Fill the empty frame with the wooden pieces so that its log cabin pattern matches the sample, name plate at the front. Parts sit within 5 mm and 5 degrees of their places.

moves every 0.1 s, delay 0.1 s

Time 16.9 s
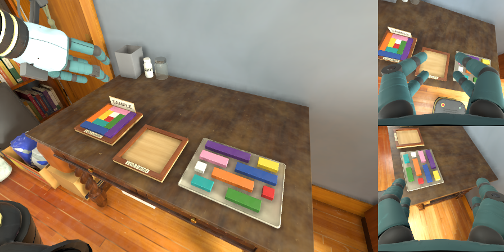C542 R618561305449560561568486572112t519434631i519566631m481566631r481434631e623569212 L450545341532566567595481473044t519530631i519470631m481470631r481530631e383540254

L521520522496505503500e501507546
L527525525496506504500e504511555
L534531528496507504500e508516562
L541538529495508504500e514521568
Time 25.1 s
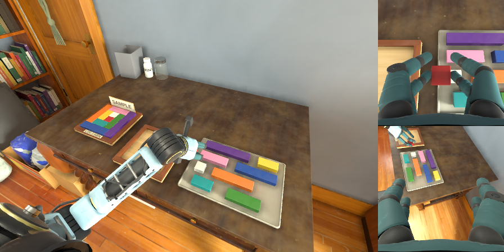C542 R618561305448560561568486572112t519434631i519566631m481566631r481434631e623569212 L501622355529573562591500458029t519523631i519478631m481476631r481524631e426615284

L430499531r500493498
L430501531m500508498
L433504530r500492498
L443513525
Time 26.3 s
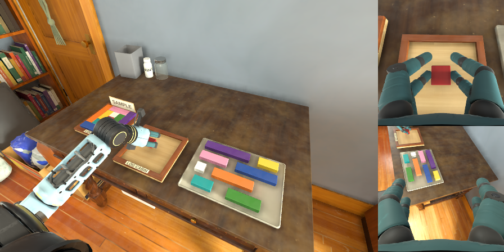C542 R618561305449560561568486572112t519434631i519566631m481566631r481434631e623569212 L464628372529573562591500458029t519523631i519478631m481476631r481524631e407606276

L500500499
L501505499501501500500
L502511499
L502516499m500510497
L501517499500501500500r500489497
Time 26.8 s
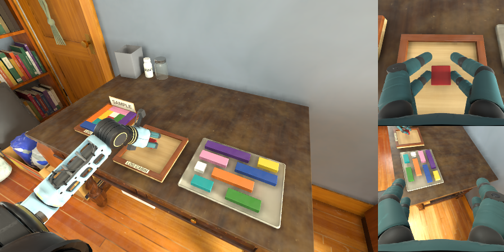C542 R618561305449560561568486572112t519434631i519566631m481566631r481434631e623569212 L464629372529572563591500458029t519523631i519478631m481477631r481524631e407607275

L500515499m500511497
L500512499
L499509499
L499507499
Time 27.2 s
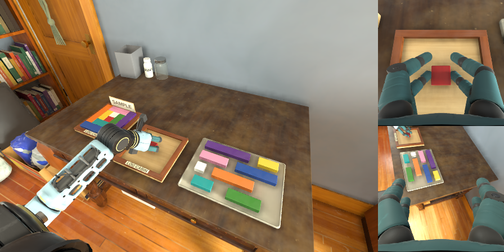C542 R618561305449560561568486572112t519434631i519566631m481566631r481434631e623569212 L465634372530572562590500457029t519523631i519478631m481477631r481524631e408608274

hold
Lr500488497
Lm500512497
L500500499
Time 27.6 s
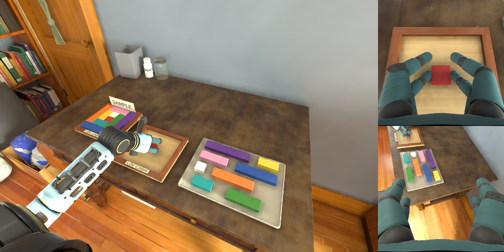C542 R618561305449560561568486572112t519434631i519566631m481566631r481434631e623569212 L465636372530572562590500457029t519523631i519478631m481477631r481524631e408608274

hold
Lr500488496
Lr500487496
hold
Lm500513497
L500499499
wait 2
Lt500508500i500491500m500504498r500496498
Lm500503498r500498498
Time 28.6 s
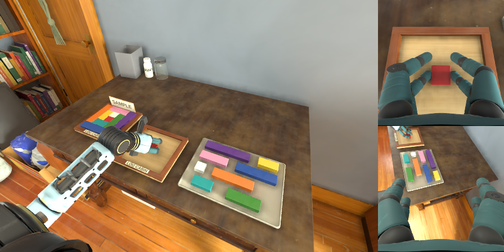C542 R618561305449560561568486572112t519434631i519566631m481566631r481434631e623569212 L465636372530572562590500457029t519523631i519478631m481476632r481523631e408608274

Lt500507500m500501498r500499498
Lm500500498r500500499
Lm500499499r500501499
Lm500498500r500502500
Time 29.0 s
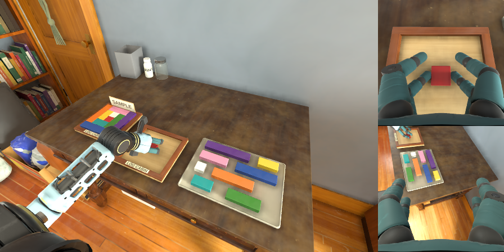C542 R618561305449560561568486572112t519434631i519566631m481566631r481434631e623569212 L465636372530572562590500457045t519531631i519470631m481475630r481525630e408608274

Lm500498500r500503500
Lm500496501r500504501
Lm500495501r500504501
Lr500504501
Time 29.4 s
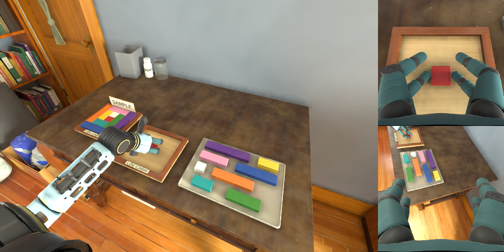C542 R618561305449560561568486572112t519434631i519566631m481566631r481434631e623569212 L465636372530572562590500457046t519531631i519469631m481473630r481527630e408608274

hold
hold
L501484498t500499500i500501500r500500501
L505469496501500500500
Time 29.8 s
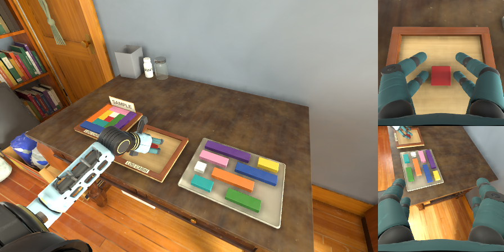C542 R618561305449560561568486572112t519434631i519566631m481566631r481434631e623569212 L465636372530572562590500457046t519531631i519469631m481469631r481531631e408608274

L519458490501499500500r500499500
L536458483e510502518
L552468475501498500500e520508518
L563481470e528513517
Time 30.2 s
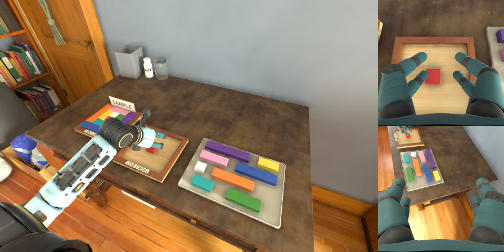C542 R618561305449560561568486572112t519434631i519566631m481566631r481434631e623569212 L471625369529572563591501458044t519530631i519470631m481469631r481530631e409608276

L569491467502498499500e536518514
L572496465e543520512
L573499465502499498500e548520510
L571502465e550518507
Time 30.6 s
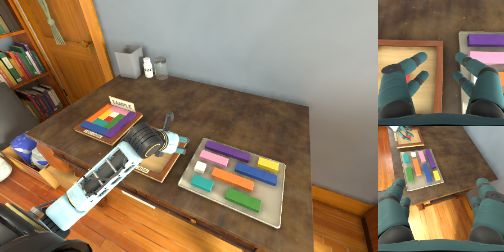C542 R618561305449561561568486572112t519434631i519566631m481566631r481434631e623569212 L492622360528571565592501460044t519530631i519470631m481469631r481530631e419612281

L561510470501499499500e543515501
L547517476e533512496
L530516484e520508495
hold
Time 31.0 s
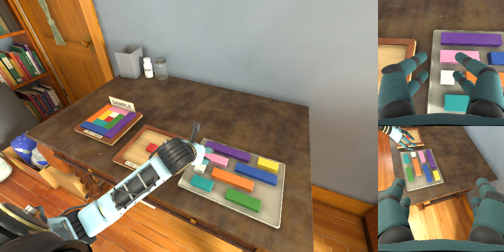C542 R617561305449560561568486572112t519434631i519566631m481566631r481434631e623569212 L508624352527570566592501461044t519530631i519470631m481469631r481530631e432618282

hold
hold
L499501500500500499500
L499500500
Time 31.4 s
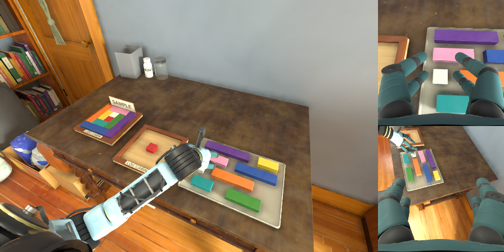C542 R618561305449560561568486572112t519434631i519566631m481566631r481434631e623569212 L513627350527570566592501461044t519530631i519470631m481469631r481530631e435619281

hold
L499501499
L498507500500501500500
L498515500500502500500
L498522501500503500500
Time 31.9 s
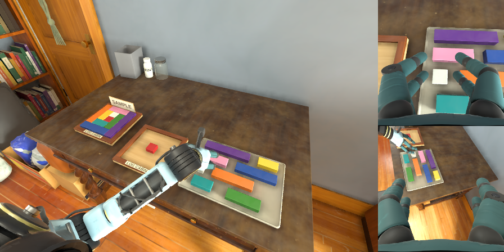C542 R618561305449560561568486572112t519434631i519566631m481566631r481434631e623569212 L513627350528570566592500461044t519530631i519470631m481469631r481530631e434619281

L498525500500503500500
L498524500
L499520499
L499513499
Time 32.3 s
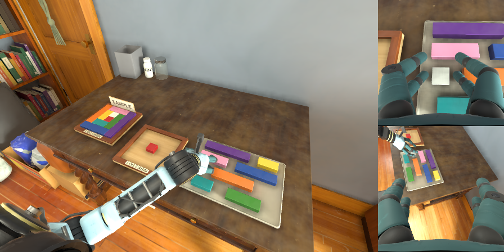C542 R618561305449560561568486572112t519434631i519566631m481566631r481434631e623569212 L512634350530570565591500458044t519530631i519470631m481469631r481530631e432619279

L499507499
hold
hold
hold
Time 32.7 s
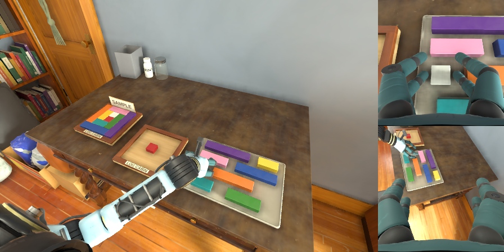C542 R618561305449560561568486572112t519434631i519566631m481566631r481434631e623569212 L512637350530570565591500458044t519530631i519470631m481469631r481530631e432619278

L499499500t500495500i500505500m500505500r500495500
L499499501
Lt500495500i500506500r500495500
Lt500496500i500505500m500505500r500495500
Lt500497499i500505499r500496499
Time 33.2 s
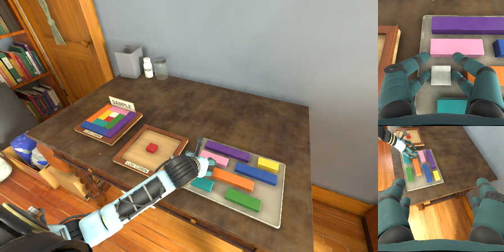C542 R618561305449560561568486572112t519434631i519566631m481566631r481434631e623569212 L512637350530570565591500458037t519526631i519473631m481473631r481526631e432619278

Lt500488496i500518494m500518495r500482494
Lt500481493i500528488m500529489r500471488
L499498499m500528488
L499489499t500509503i500487504m500501500r500500501
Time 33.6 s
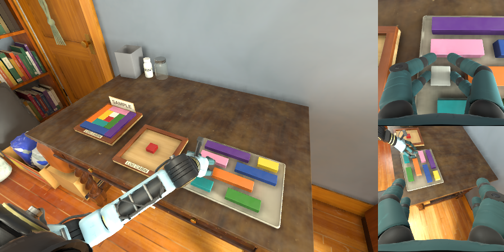C542 R618561305449560561568486572112t519434631i519566631m481566631r481434631e623569212 L512637350530570565591500458007t519514628i519490627m481476631r481522630e432619278

L497477500t500514505e500497510
L491462506m500502500
L481454512m500503500
L467459523
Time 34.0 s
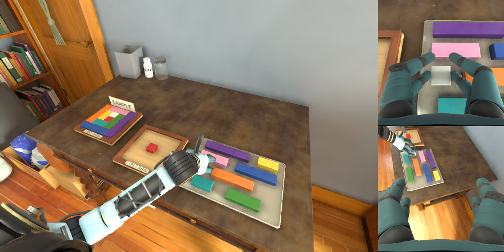C542 R618561305449560561568486572112t519434631i519566631m481566631r481434631e623569212 L512632350530570565591500458025t519521631i519481630m481475631r481525632e432618280

L455471531m500504500e474485513
L445484537r500496499e465483508
L441492540
L439496541m500504499
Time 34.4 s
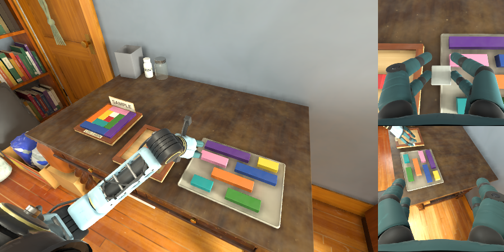C542 R617561305448560561568486572112t519434631i519566631m481566631r481434631e623569212 L501622359530570565591500458029t519523631i519478631m481476632r481525632e426615284

L439498542501500500500r500495499
L439501542
L441505540m500505498e474482500
L450513533r500494498
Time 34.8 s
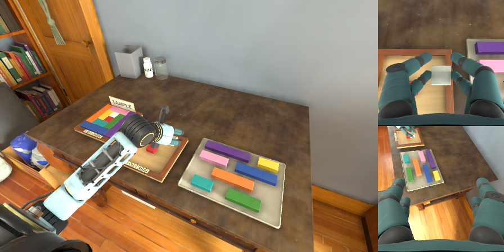C542 R618561305449560561568486572112t519434631i519566631m481566631r481434631e623569212 L483622371530570565590500457029t519523631i519478631m481476632r481525632e416609284

L462520525500500500500
L477519514
L488512507m500506498r500494498
hold
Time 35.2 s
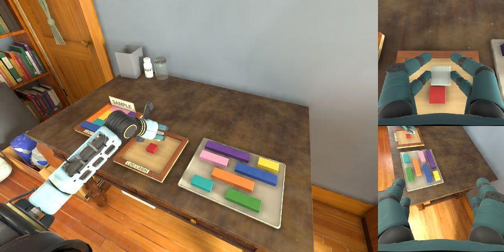C542 R618561305449560561568486572112t519434631i519566631m481566631r481434631e623569212 L470627380531570564590500457029t519523631i519478631m481476631r481524631e411606283

Lm500507499r500493499
hold
L499500499
hold
L500501499m500508498r500492498
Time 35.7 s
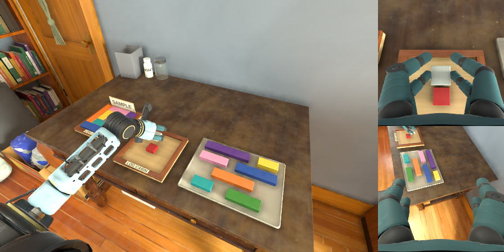C542 R618561305449560561568486572112t519434631i519566631m481566631r481434631e623569212 L469628381530570565590500457029t519523631i519478631m481476631r481524631e410606283

L500506499
L501512499
L501516499m500509498
L500517498
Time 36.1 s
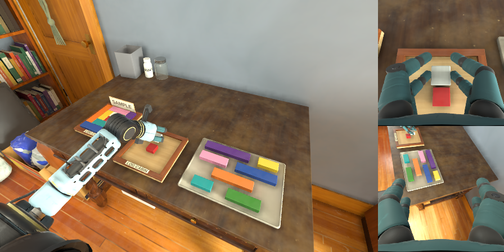C542 R618561305449560561568486572112t519434631i519566631m481566631r481434631e623569212 L469629381530570565590500457029t519523631i519478631m481476631r481524631e411606283

L499515497r500491498
L498512497m500509498
L498509497
L499507497
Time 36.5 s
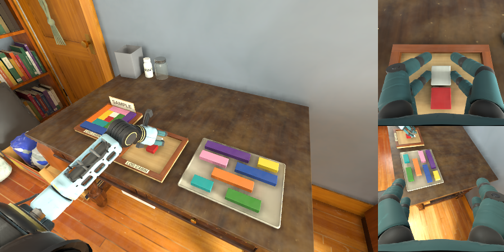C542 R618561305449560561568486572112t519434631i519566631m481566631r481434631e623569212 L469635381530570565590500457029t519523631i519478631m481476631r481524631e411608281

Lm500510497r500491497
Lr500490497
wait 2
Lt500508500i500491500m500501498r500500498
Lm500500498r500501498
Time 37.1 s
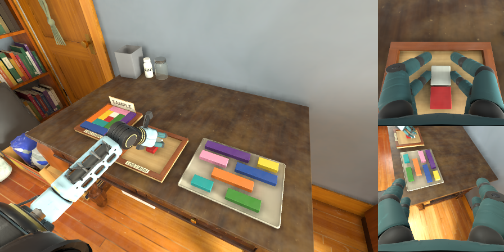C542 R618561305449560561568486572112t519434631i519566631m481566631r481434631e623569212 L469636380530570565590500457029t519523631i519478631m481476631r481523631e411608280

Li500493500m500499499r500502499
Lm500498500r500503500
Lt500501500m500497500r500503500
Lm500496501r500504501
Lm500495501r500504501
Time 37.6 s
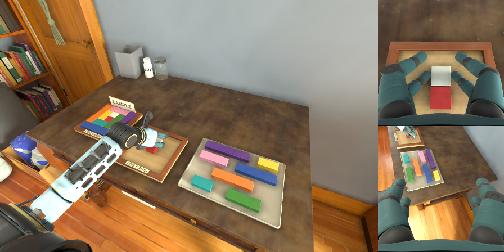C542 R618561305449560561568486572112t519434631i519566631m481566631r481434631e623569212 L469636380530570565590500457045t519531631i519469631m481474630r481527630e412608280

hold
hold
L501485499t500512500i500488500m500487500r500513500
L505470498t500518500i500482500m500482500r500518500
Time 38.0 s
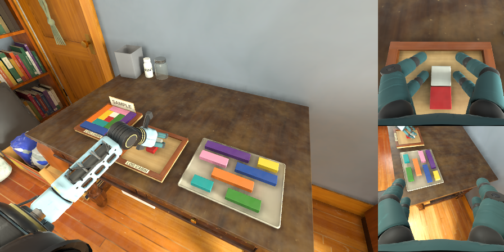C542 R618561305449560561568486572112t519434631i519566631m481566631r481434631e623569212 L469636380530570565590500457045t519531631i519469631m481470631r481530631e412608280

L519458495t500515500
L535457490
L553467486e526505524
L564480483e535509524
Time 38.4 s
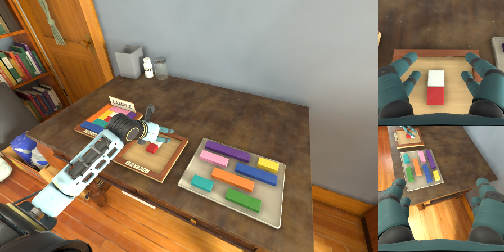C542 R618561305449560561568486572112t519434631i519566631m481566631r481434631e623569212 L473627379530570565590500457078t519548631i519453631m481453631r481547631e413608284

L572490481e544512522
L575495480499500500500e550513520
L576497480e554511518
L576498479e557509515
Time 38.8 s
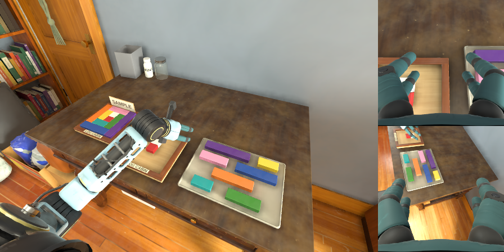C542 R618561305449561561568486572112t519434631i519566631m481566631r481434631e623569212 L493622374530570564591500458080t519548631i519452631m481452631r481548631e424611290

L576499479e559506513
L576499479500500500500e560503511
L576499480
L576499479499500500500
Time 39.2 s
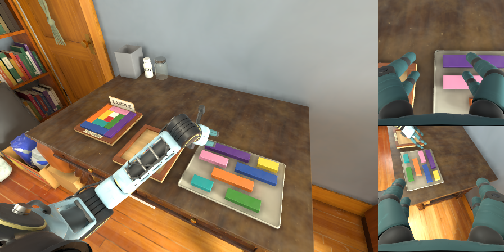C542 R618561305449561561568486572112t519434631i519566631m481566631r481434631e623569212 L516622368529571564591500458080t519548631i519452631m481452631r481548631e442613294

L576498479
L576498479499501500500
L576498479e561483501
L576499480e560479500
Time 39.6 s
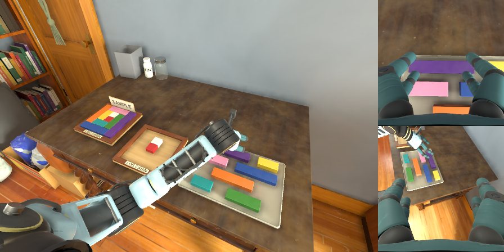C542 R617561305449560561568486572112t519434631i519566631m481566631r481434631e623569211 L540622362528572563591501458080t519548631i519452631m481452631r481548631e461612296

L575501480e559475498
L572503481
L562511483
L548518486499501499500
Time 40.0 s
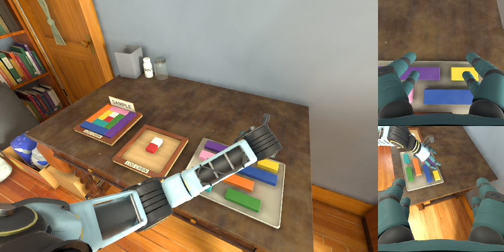C543 R618562308449560561569486571112t519434631i519566631m481566631r481434631e623570215 L563623360528572563591501458080t519548631i519452631m481452631r481548631e479606299

L529518490
L514512495
hold
hold
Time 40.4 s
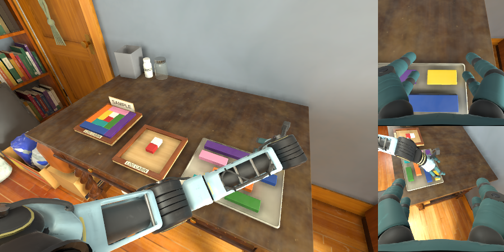C543 R618562309449560561569486571112t519434631i519566631m481566631r481434631e623570215 L576628357529572563591501458080t519548631i519452631m481452631r481548631e488602296

hold
L498500499500500500500
L498501499
L498507499
L498515499
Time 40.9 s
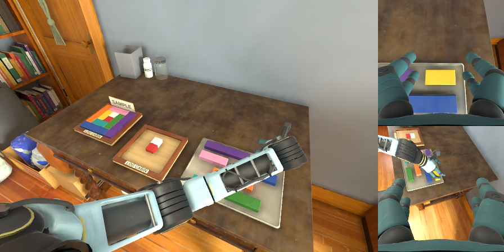C543 R618562308449560561569486571112t519434631i519566631m481566631r481434631e623570215 L576628356529573562590500457080t519548631i519452631m481452631r481548631e489602296

L498522499
L498525499
L498524499500499500500
L498519499
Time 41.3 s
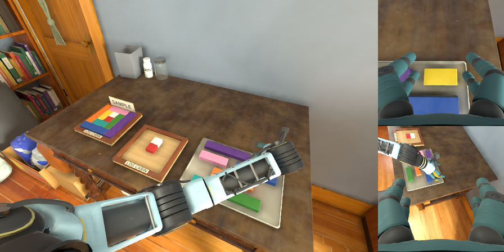C543 R618562308449560561569486571112t519434631i519566631m481566631r481434631e623570215 L576633356529573562590500457080t519548631i519452631m481452631r481548631e489603295

L498512499
L498506499
hold
hold
